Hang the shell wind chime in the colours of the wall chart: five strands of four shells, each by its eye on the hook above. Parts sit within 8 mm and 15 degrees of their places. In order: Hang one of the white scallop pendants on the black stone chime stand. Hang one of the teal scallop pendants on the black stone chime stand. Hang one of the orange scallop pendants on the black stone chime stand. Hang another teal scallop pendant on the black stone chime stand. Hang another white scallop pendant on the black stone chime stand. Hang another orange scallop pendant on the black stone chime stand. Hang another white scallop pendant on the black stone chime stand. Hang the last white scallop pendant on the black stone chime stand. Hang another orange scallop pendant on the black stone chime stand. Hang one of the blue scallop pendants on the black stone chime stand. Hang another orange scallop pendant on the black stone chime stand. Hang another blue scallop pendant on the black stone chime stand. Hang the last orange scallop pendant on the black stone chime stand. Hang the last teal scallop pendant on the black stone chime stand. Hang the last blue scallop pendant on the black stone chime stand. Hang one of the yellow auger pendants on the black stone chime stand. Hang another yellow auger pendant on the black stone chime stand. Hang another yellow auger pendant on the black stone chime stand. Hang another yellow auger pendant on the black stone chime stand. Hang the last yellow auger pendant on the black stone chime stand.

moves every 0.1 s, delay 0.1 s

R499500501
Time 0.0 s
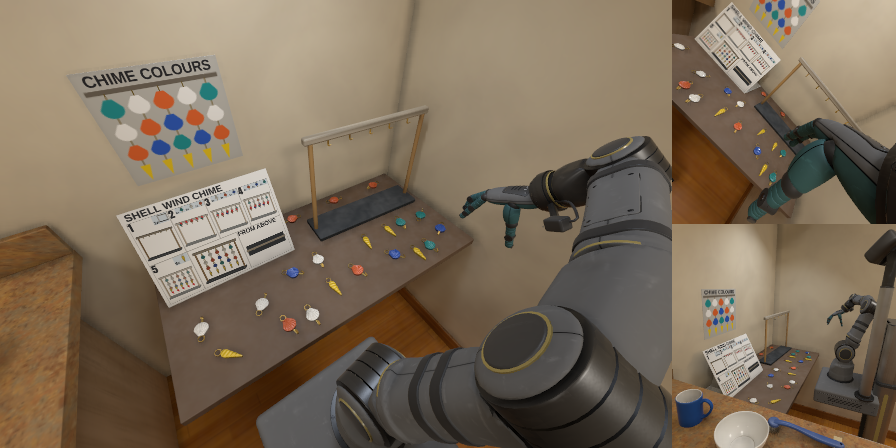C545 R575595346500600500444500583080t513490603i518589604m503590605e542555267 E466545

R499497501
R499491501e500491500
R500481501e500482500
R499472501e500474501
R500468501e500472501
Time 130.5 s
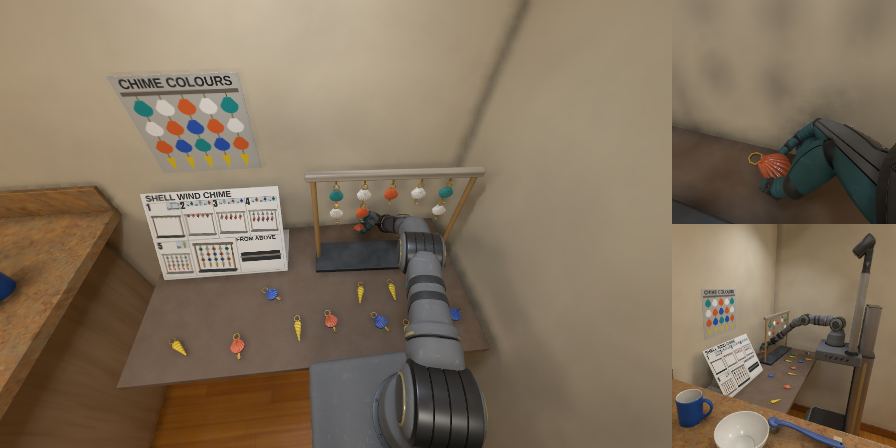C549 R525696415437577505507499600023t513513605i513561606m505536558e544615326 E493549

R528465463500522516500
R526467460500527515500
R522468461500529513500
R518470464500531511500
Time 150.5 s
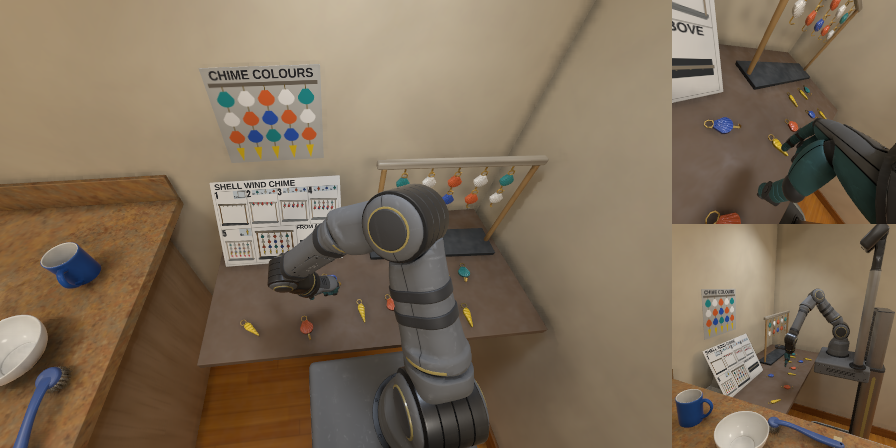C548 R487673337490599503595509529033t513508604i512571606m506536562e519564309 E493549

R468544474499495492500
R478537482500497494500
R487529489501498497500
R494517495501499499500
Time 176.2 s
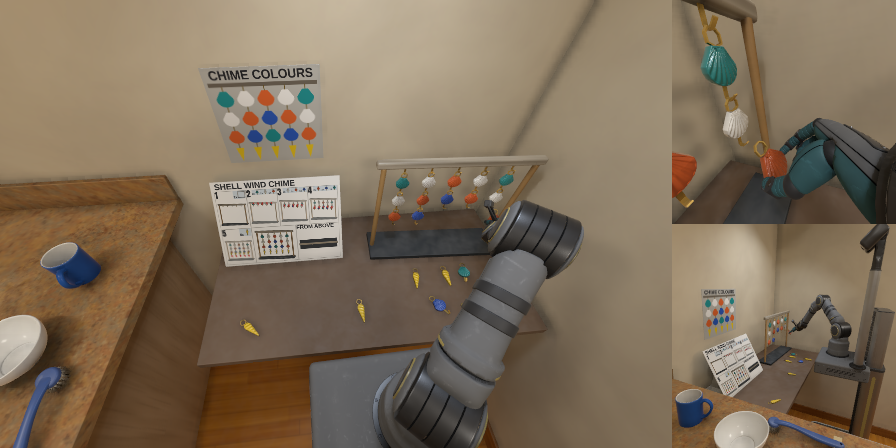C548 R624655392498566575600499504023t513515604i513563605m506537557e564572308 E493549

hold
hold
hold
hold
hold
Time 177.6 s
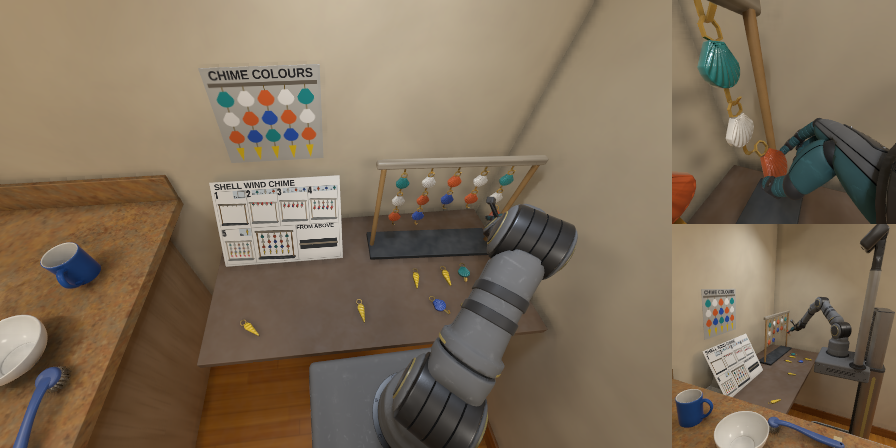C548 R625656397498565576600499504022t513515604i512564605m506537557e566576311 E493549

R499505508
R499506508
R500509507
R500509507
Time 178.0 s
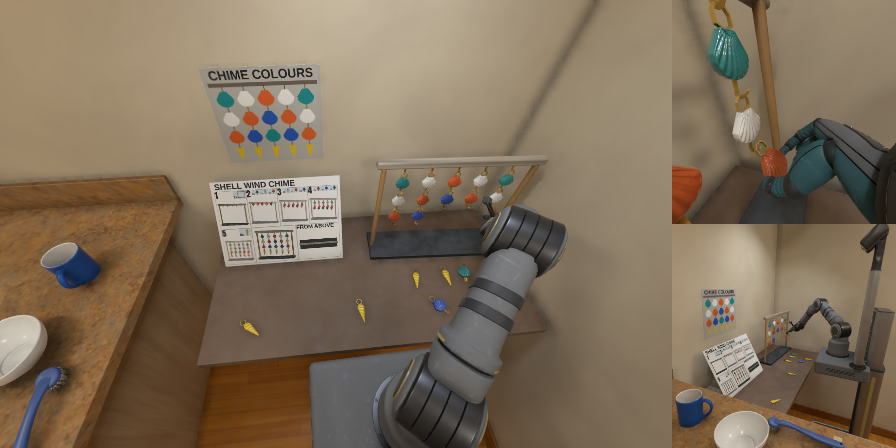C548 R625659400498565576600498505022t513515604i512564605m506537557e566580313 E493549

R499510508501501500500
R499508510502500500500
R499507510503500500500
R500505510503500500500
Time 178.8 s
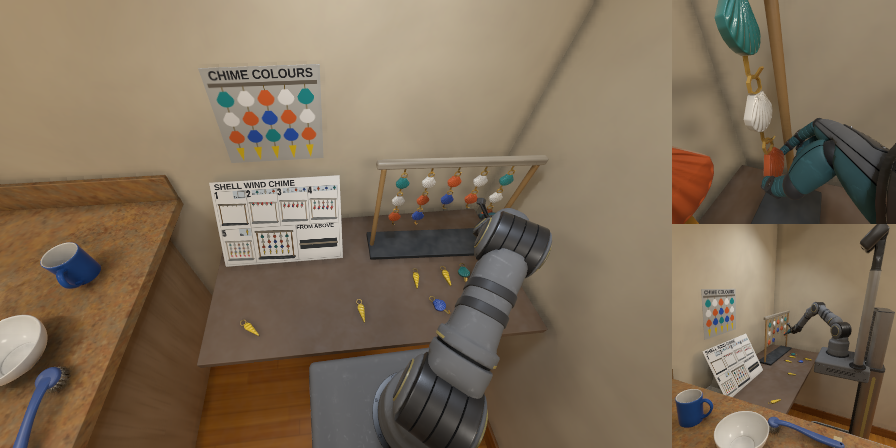C548 R625663405498562579600498504022t513515604i512564605m506537557e567586316 E493549

hold
hold
Rt499503500
Rt500501500i500499500
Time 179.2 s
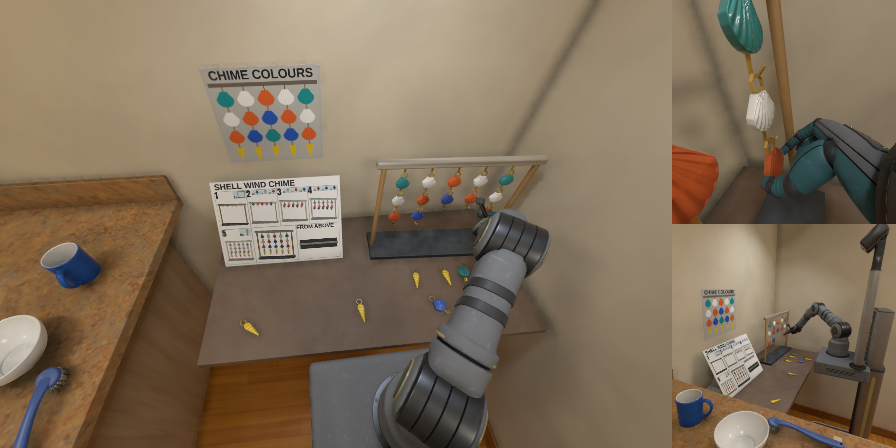C548 R625663406498561579600497504022t513515604i512564605m506537557e567587317 E493549

Rt500499500i500501500
Rt500499500i500502500
Rt500498500i500502500
Rt500497500i500503500
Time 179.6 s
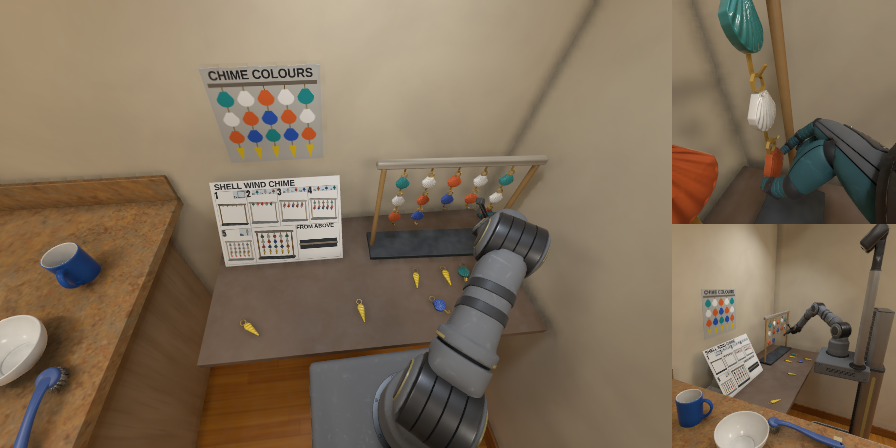C548 R625663406498561579600497504025t513514604i512566605m506537557e567587317 E493549

Rt500495500i500506500m500500501
Ri500505500m500500503
Rt500497500m500500504
R500500500
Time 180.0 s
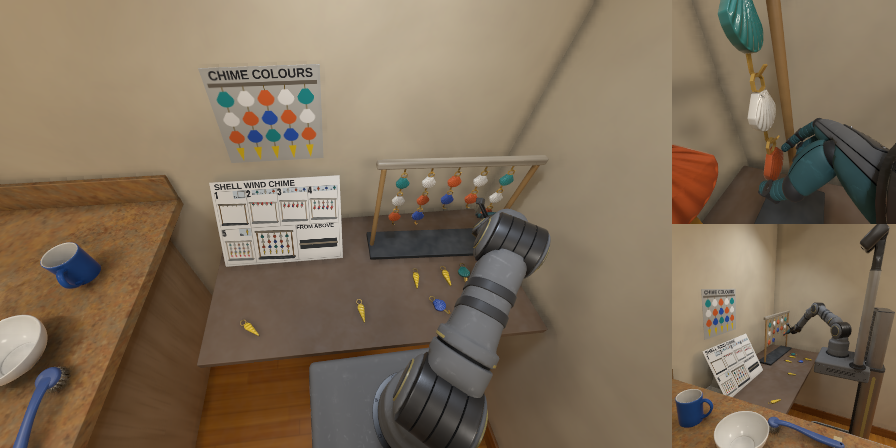C548 R625663406498561579600497504032t513509604i512571605m506537559e567587317 E493549

R500499499m500500502
R499494491m500500502
R498489481500502499500
R493487466498508496500
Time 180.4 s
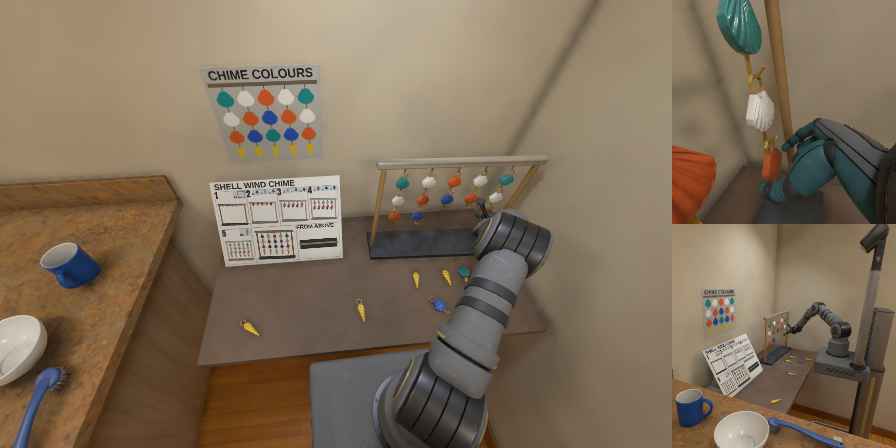C548 R625662405498561579600497504033t513508604i512571605m506537562e567586316 E493549

R487492457495514493500e473470497
R482501456490519492500e462476506
R481511462485520494500e460487512
R482518470479518498500e462496515
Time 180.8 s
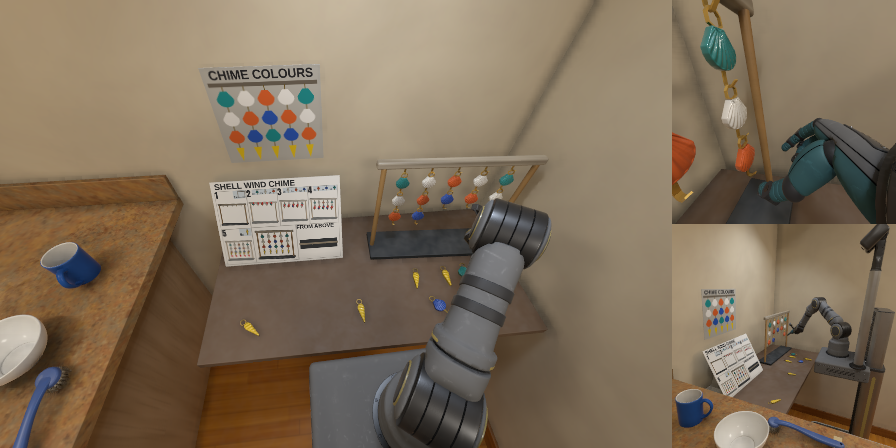C548 R621660391514565574599490489033t513508604i512571605m506537563e560577315 E493549

R482523476476515502500e471502513
R483526480473510505500e485505509
R485528483472505508500
R487530485471500511500
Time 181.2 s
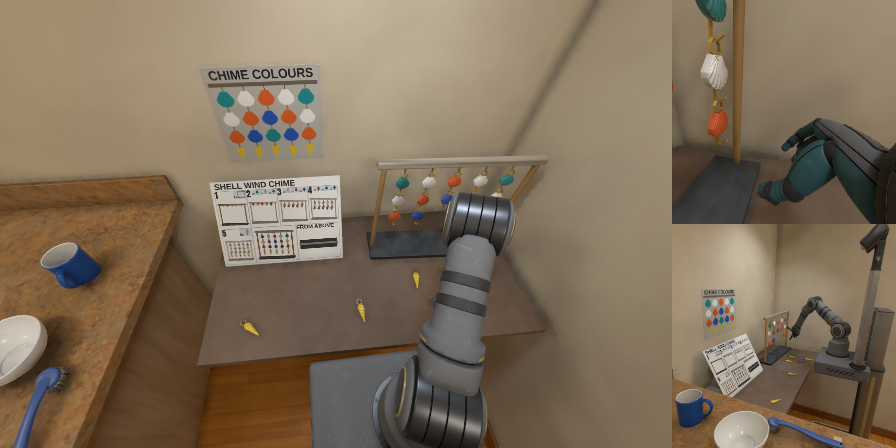C548 R616669382524583551596487476033t513508604i512571605m506537563e550576319 E493549

R489532486470497513500
R490535488470495514500
R491539490471494513500
R493538493477495511500
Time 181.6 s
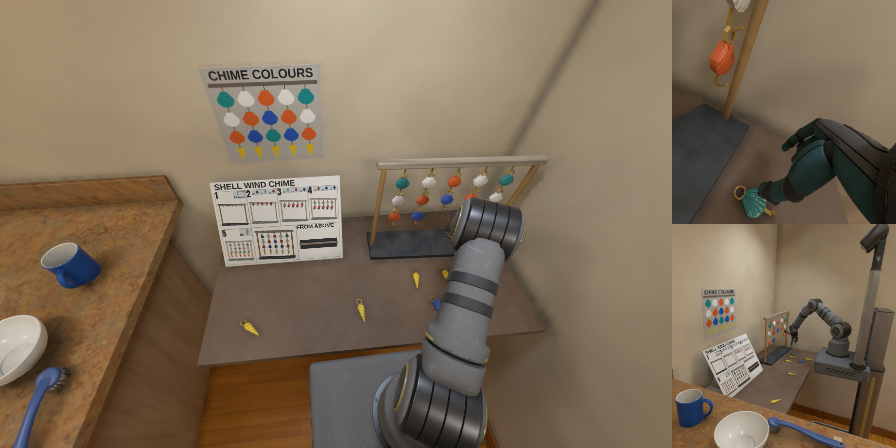C548 R612680377510597520598494482033t513508604i512571605m506537563e556580319 E493549

R495533495484496508500
R498522497491498505500
hold
hold
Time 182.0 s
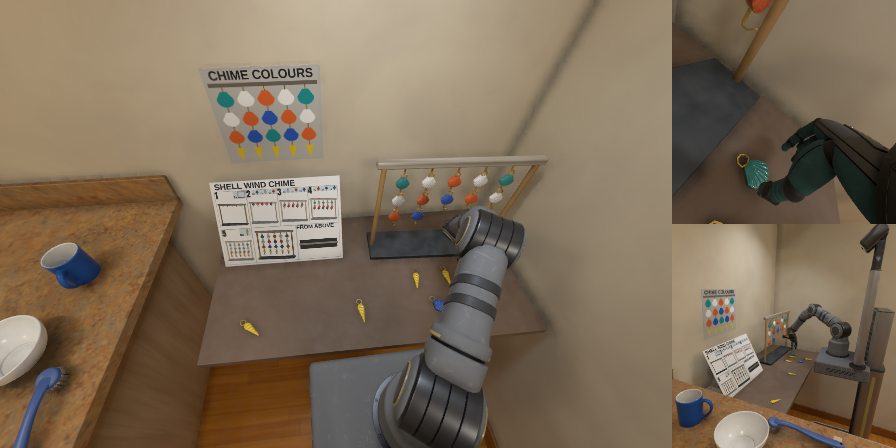C548 R610691374500600502599500487033t513508604i512571605m506537563e561589321 E493549

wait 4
R501499500
hold
hold
hold
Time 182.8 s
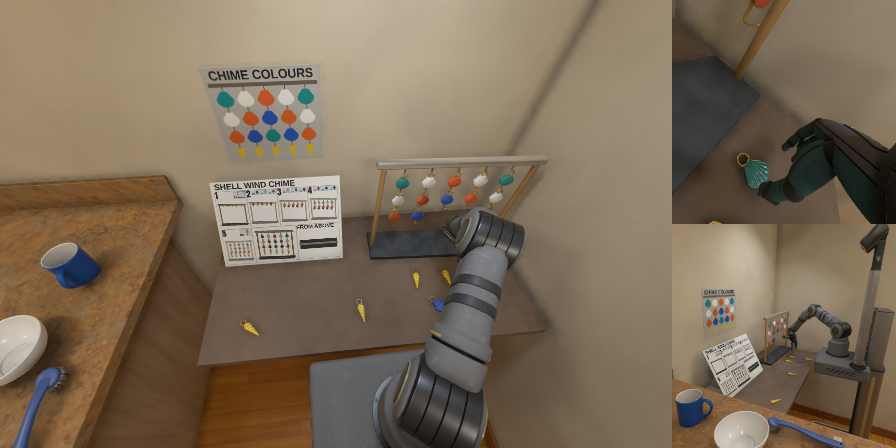C548 R610691374500600502599500487033t513508604i512571605m506537563e562590321 E493549

R499509501500500499500
R499518501
R499525501
R499525501
R499520500
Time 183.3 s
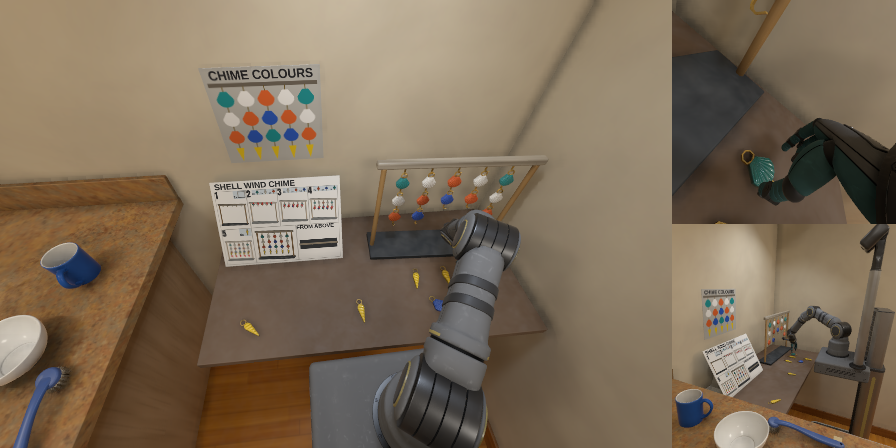C548 R610696374501600502599500487033t513508604i512571605m506537563e562594323 E493549

R499515500
R500509500
hold
hold
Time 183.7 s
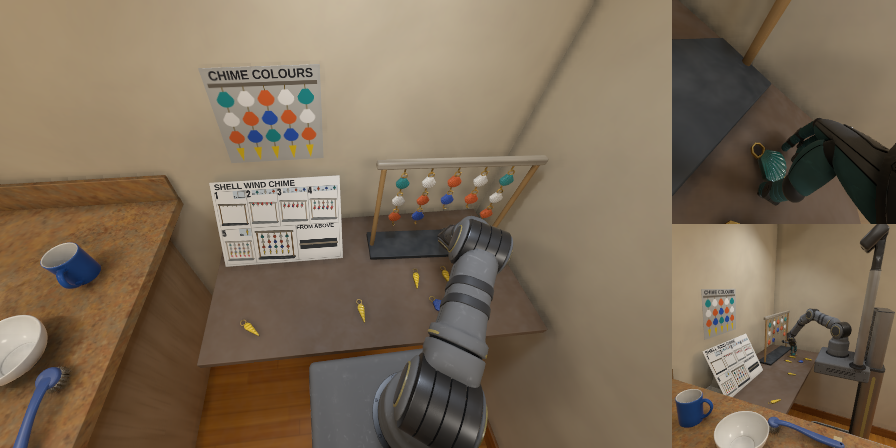C548 R610702374501600502599500487033t513508604i512571605m506537563e562599324 E493549

hold
Rt500503500i501498500
Rt500505500i501496500
Ri500495500
Rt500504500i500495500
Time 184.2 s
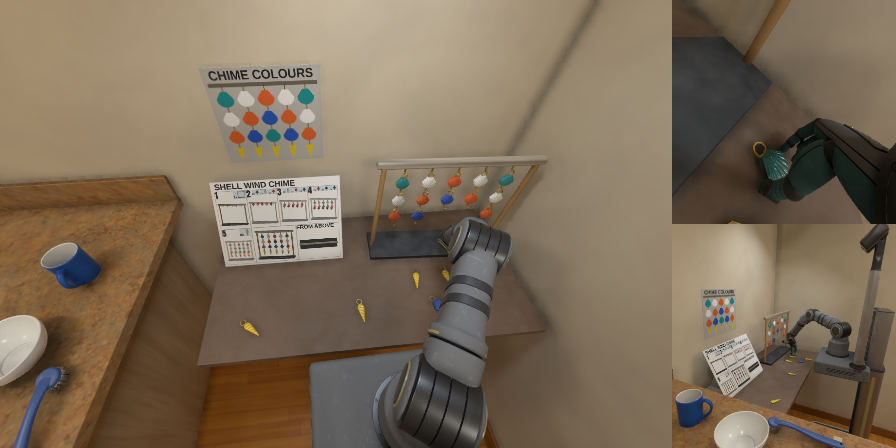C548 R610702374501600502599500487027t513512604i513568605m506537563e562599324 E493549

Rt500504500i500495500
Ri500495500
Rt500504500i500495500
Rt499503500m500500499
Rm500500497
Rt500505499i501495499
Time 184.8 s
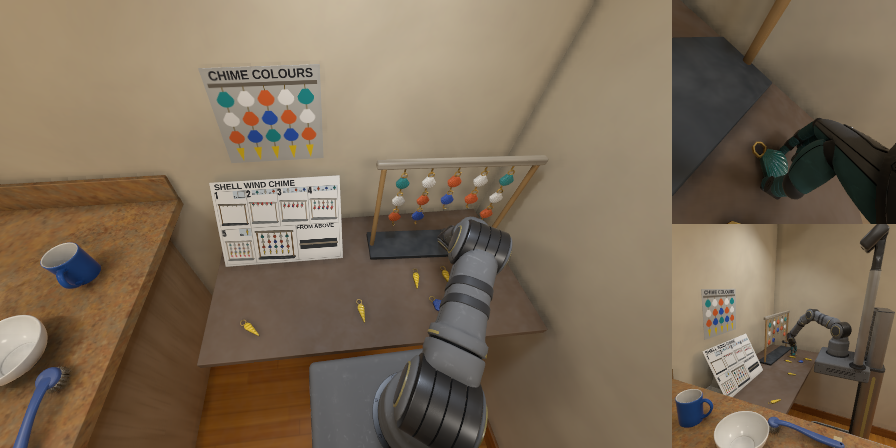C548 R610702374501600502599500487023t513514605i513563606m506537562e562599324 E493549

Rt500506499m500500497
Ri500495499m500500498
hold
hold
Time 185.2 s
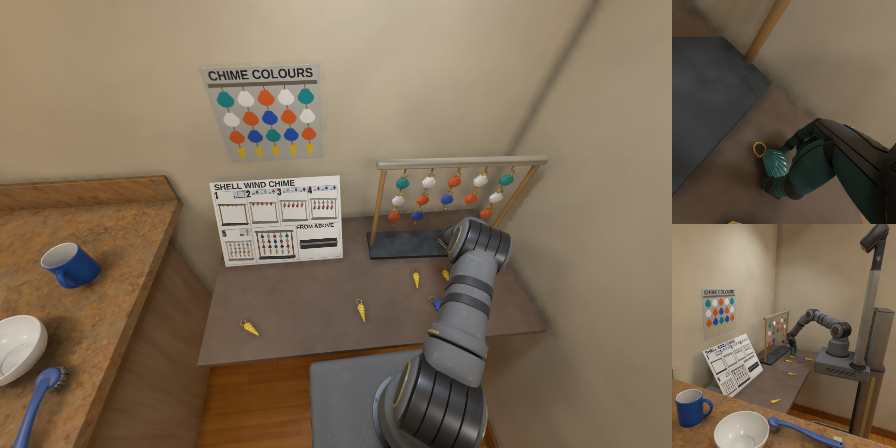C548 R610702374501600502599500487022t513515604i513563605m506537558e562599324 E493549

R500488500
R499475500501500500500
R495455501505499498500
R489441502511499497500
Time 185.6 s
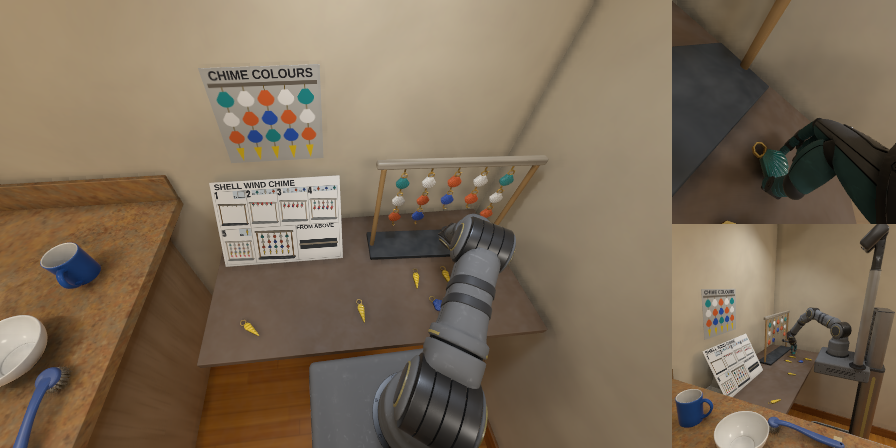C548 R610697374501600502599500487022t513515604i512563605m506537558e562596323 E493549

R481432504518498494500
R474430506523497493500
R469435509526497493500e458446477
R466441512527496495500
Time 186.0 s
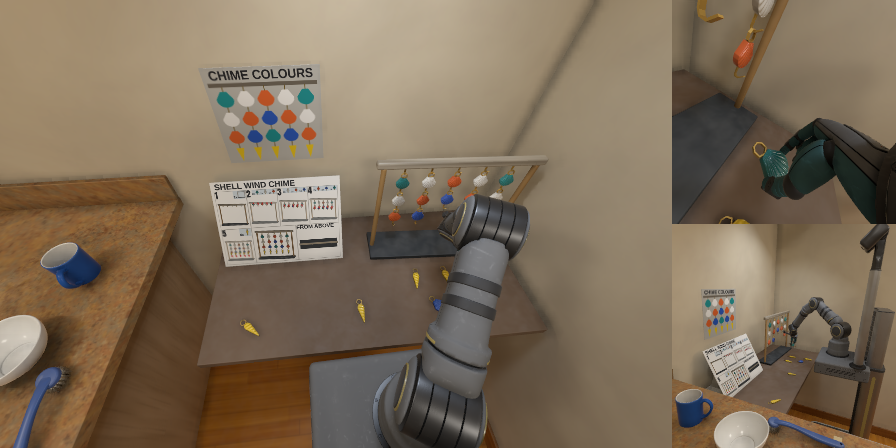C548 R602672377508596527599494490022t513515604i512563605m506537558e551572316 E493549

R467449515528495498500
R469456518528494500500
R473467522527493503500
R477478526524492504500
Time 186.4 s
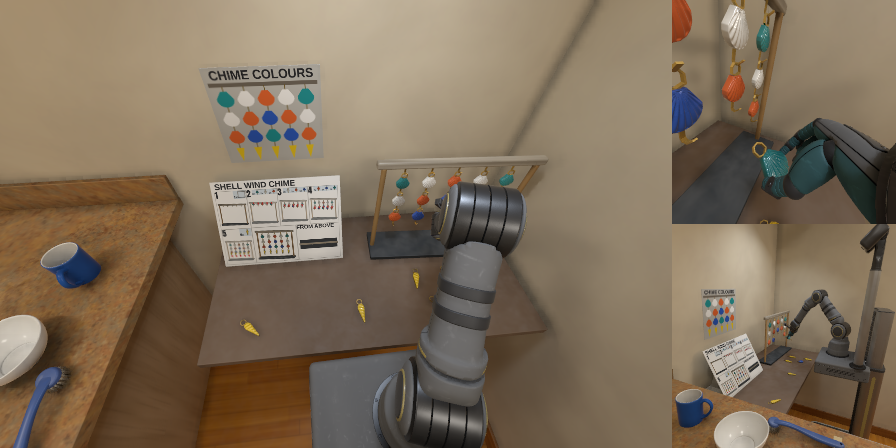C548 R592656384507582557600495495022t512515604i512563605m506537558e542562309 E493549

R483491528518492505500
R489500526513494504500
R494504519507496503500
hold
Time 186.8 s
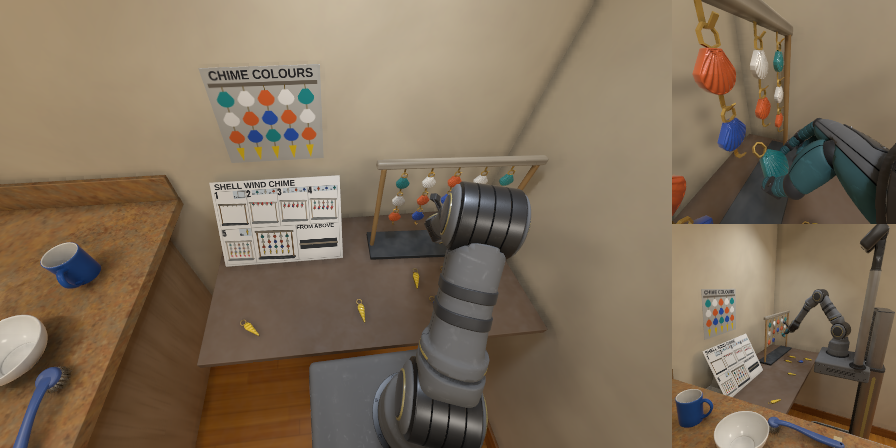C548 R587654393499571571600500502022t512515604i512563605m506537558e544564310 E493549

hold
hold
hold
R501502502501500500500
R500504504502500500500
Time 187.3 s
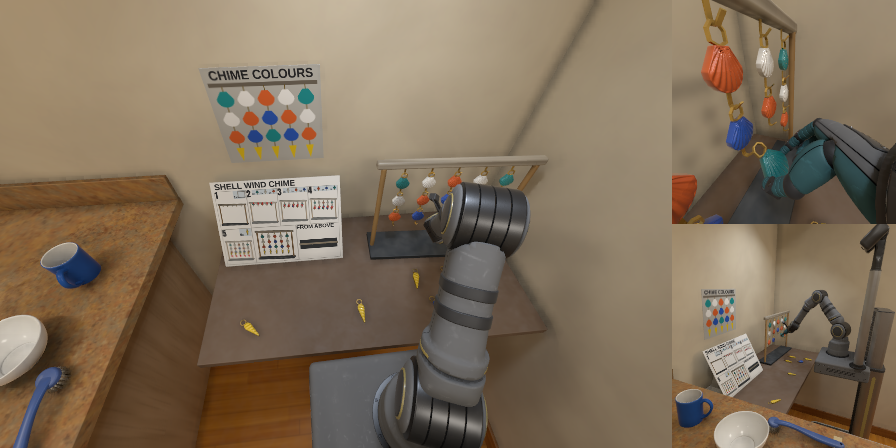C548 R586654394498570571600500503022t512515604i512563605m506537558e544564310 E493549

R500506506
R500506507
R500506507
R500507507
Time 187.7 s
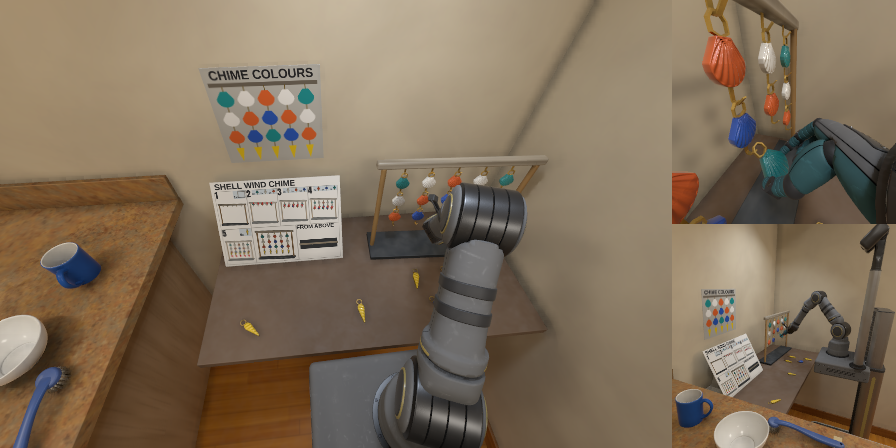C548 R587657396498569572600500503022t512515604i512563605m506537558e545566312 E493549

R500508506
R500510506
R500510508501500499500
R500511510502500499500
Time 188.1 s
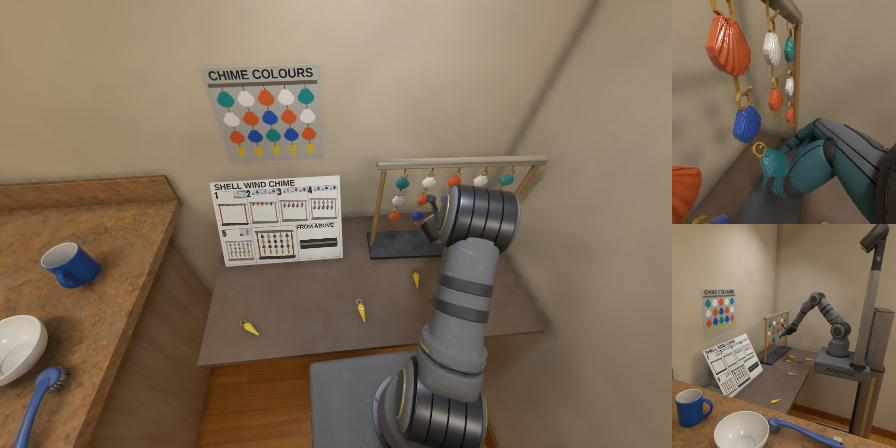C548 R586659398498569572600500503022t512515604i512563605m506537558e545568314 E493549

R500510512
R500508513502500500500
R499506513
R499504511502499500500
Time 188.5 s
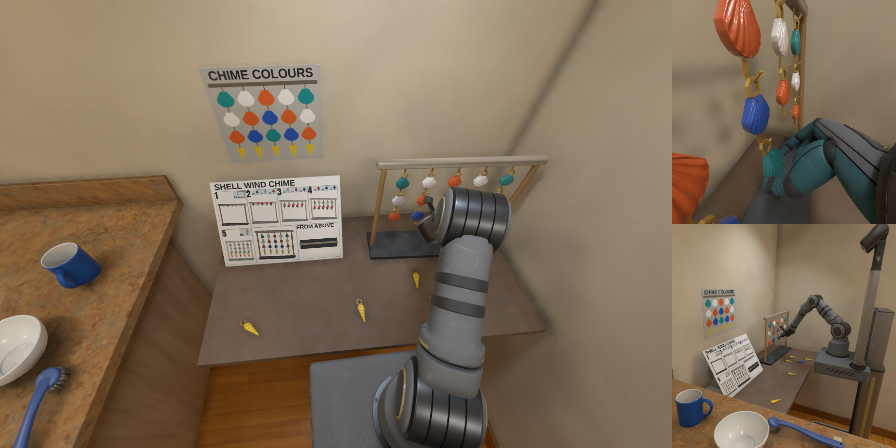C548 R586663403498567574600500503022t513515604i512563605m506537558e546573318 E493549

R499503508
R500500504501500500500
hold
R500500500
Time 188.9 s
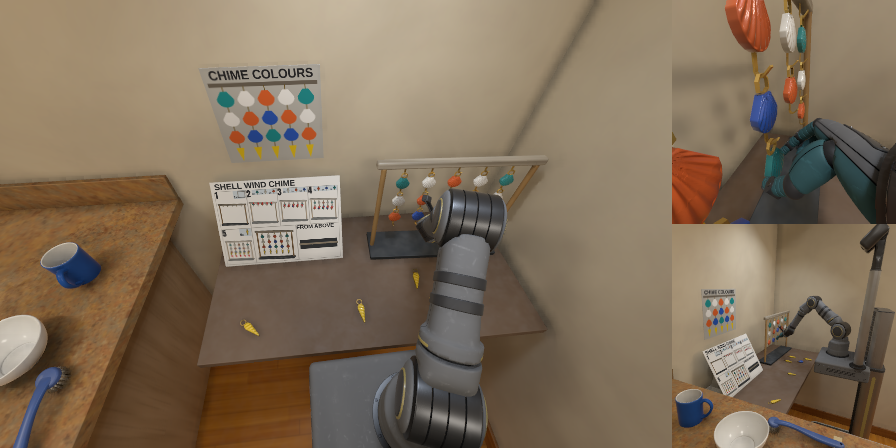C548 R586663405498566575600499503022t513515604i512563605m506537558e546574319 E493549

hold
hold
hold
hold
R500501500
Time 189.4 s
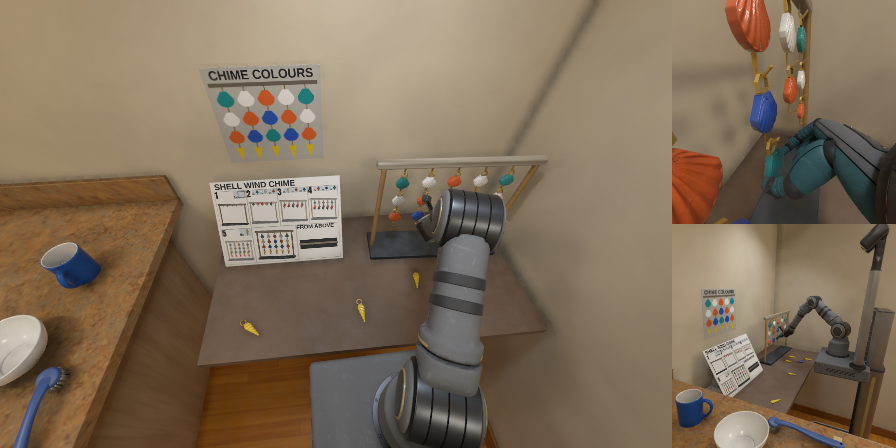C548 R586663405498566575600499503022t513515604i512563605m506537558e546574319 E493549

hold
hold
Rt500502500i500497500
Rt499500500i499500500
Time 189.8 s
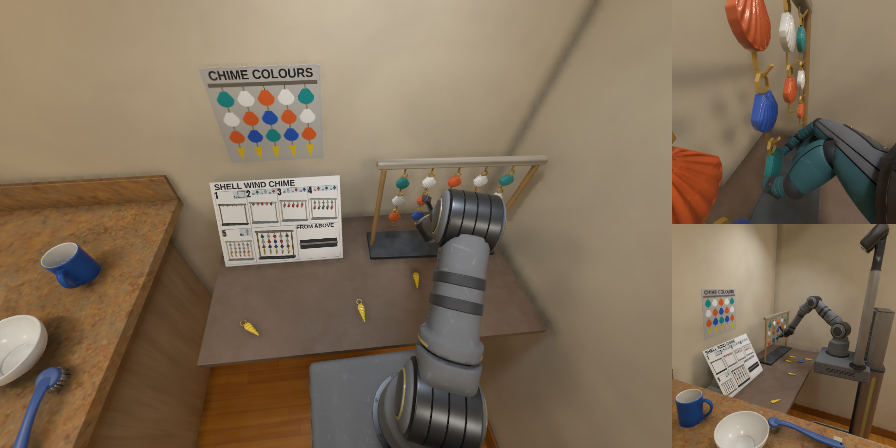C548 R586663405498566575600499503022t513515604i512563605m506537558e546574319 E493549

Rt500499500i500501500
Rt500498500i500502500
Rt500498500i501502500
Rt500497500i500503500
Rt500495500i500506500m500500502
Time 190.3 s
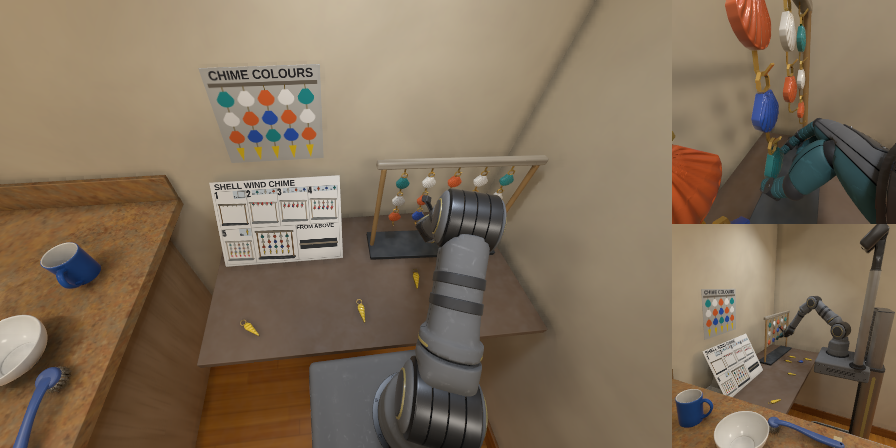C548 R586663405498566575600500503026t513513604i512566605m506537558e546575319 E493549

Ri500505500m500500503
hold
Rm500500502
R500497496
R500491489499500500500
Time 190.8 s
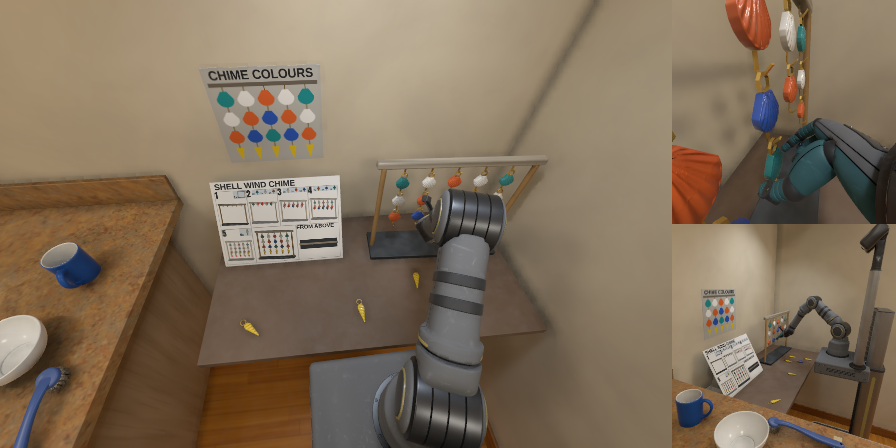C548 R586663405498566575600499503033t513508604i512571605m506537561e546575319 E493549

R499486476496500499500
R497483461492500496500
R493488448485498493500
R490497439479495490500
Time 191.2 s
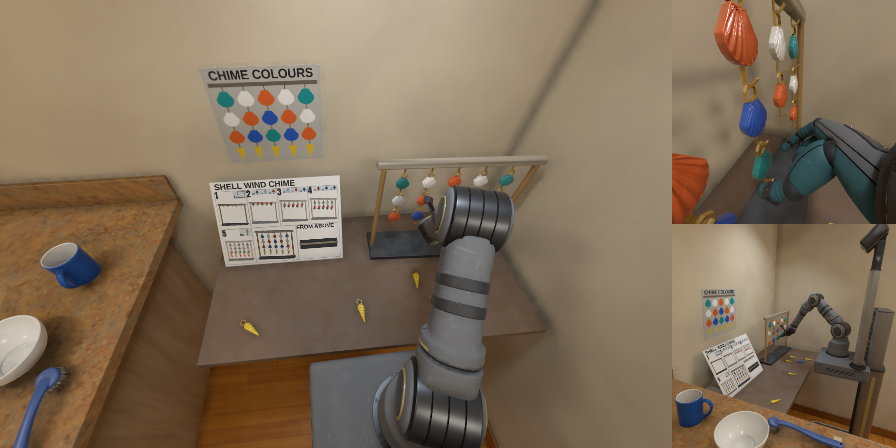C548 R586659395500570571600497503033t513508604i512571605m506537562e544566312 E493549

R489509437473492489500
R490520439469488489500
R492529444467484489500
R493534447466480489500
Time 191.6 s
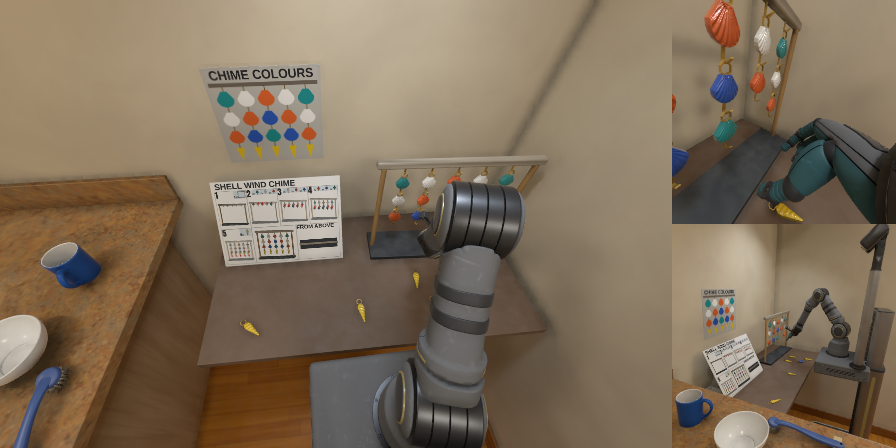C548 R582663374504588547598488515033t513508604i512571605m506537562e539560307 E493549

R495538450467477490500
R497541453468475492500e504508509
R499542458470475494500e508512514
R500543463474476496500
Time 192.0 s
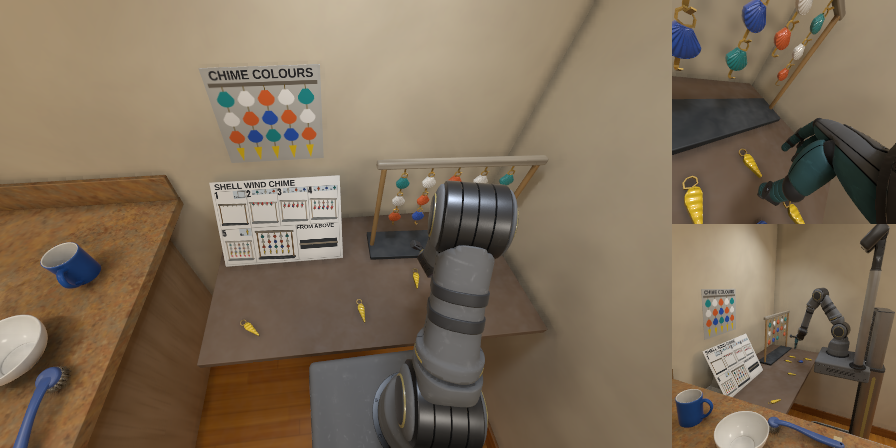C548 R580674359506598517590487542033t513508604i512571605m506537562e538561308 E493549

R499539471480481498500
R500534479486487499500
R500524488492493500500
R500513494
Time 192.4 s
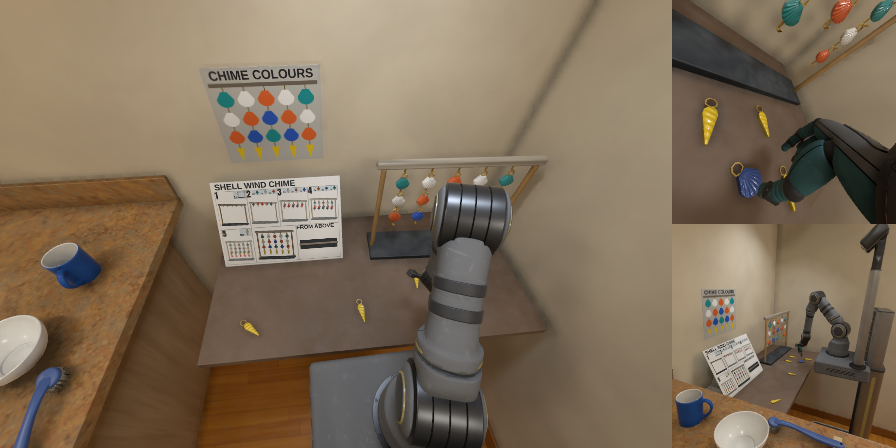C548 R580688347509599492577498564033t513508604i512571605m506537562e542567314 E493549

hold
hold
hold
R501509500
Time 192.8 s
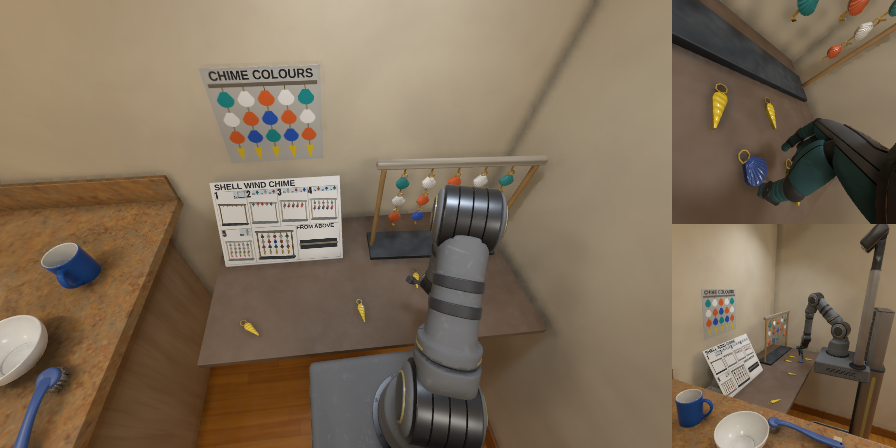C548 R580691345509599489575500566033t513508604i512571605m506537562e543569316 E493549

R502518500500499500500
R502525499
R502525499
R501520499
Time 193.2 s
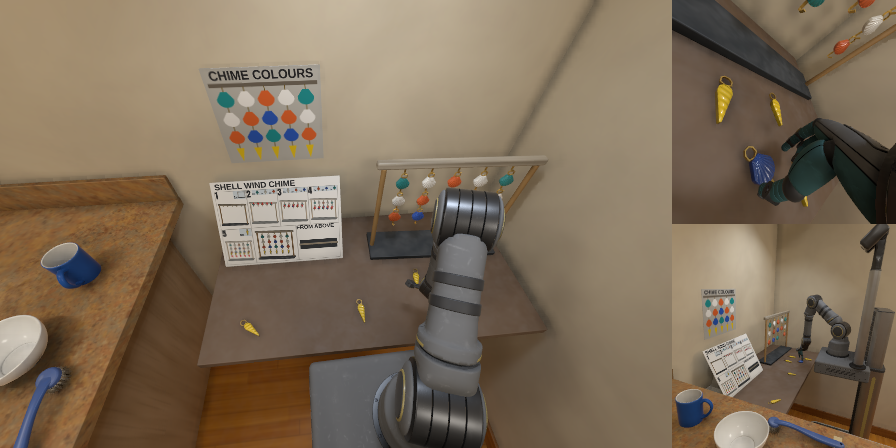C548 R581698345509599489575500566033t513508604i512571605m506537562e546575319 E493549

R501515500
R500509500
hold
hold
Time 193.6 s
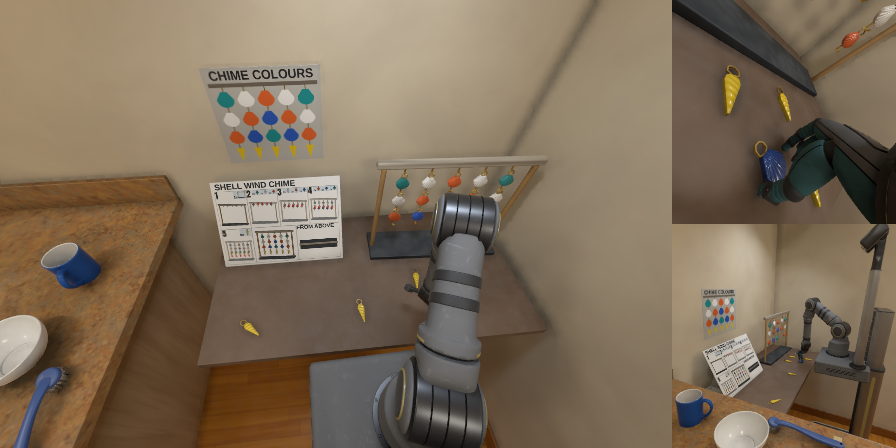C548 R581702345509599489575500566033t513508604i512571605m506537562e547578321 E493549

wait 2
Rt500505500i500496500
hold
Rt500505500i501495500
Rt500504500i501495500
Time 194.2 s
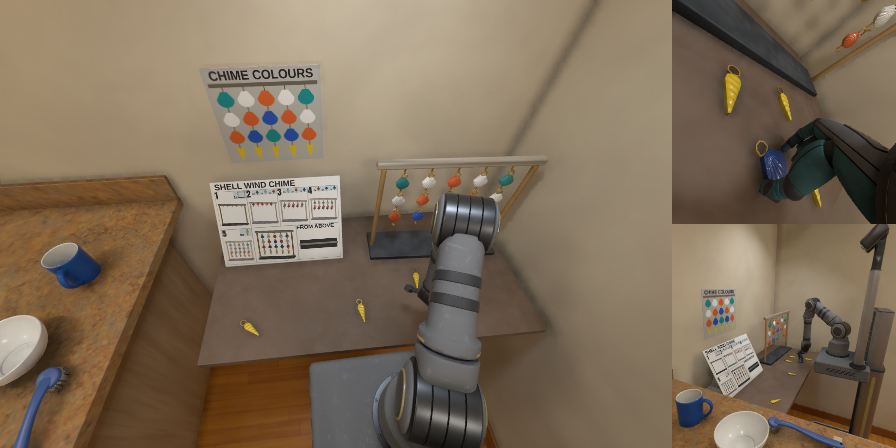C548 R581702345509599490575500566028t513512605i512568605m506537562e547578321 E493549

Rt500504500i500495500
Rt500504500i500495500
Rt500504500i500495500
Rt500499500i500499500
Rt500503499i501495499
Rm500500498
Rt500504499m500500497
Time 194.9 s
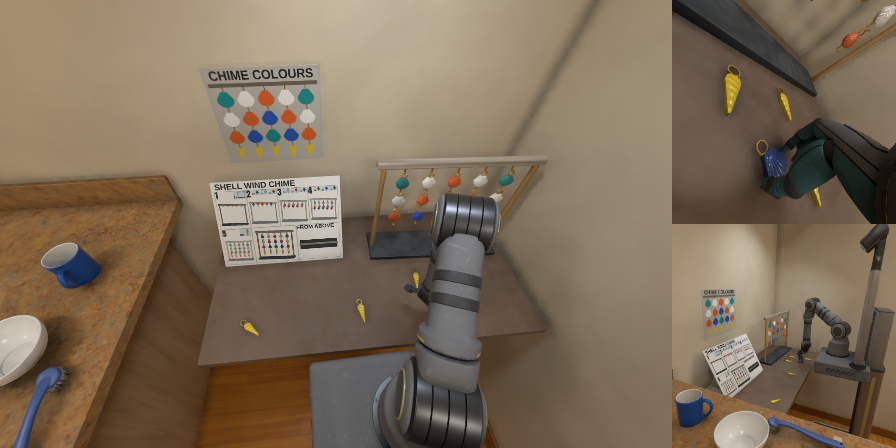C548 R581702345509599490575500566023t513515605i512565605m506537562e547578321 E493549

Rt500504500
Rm500500498
Rm500500498
hold
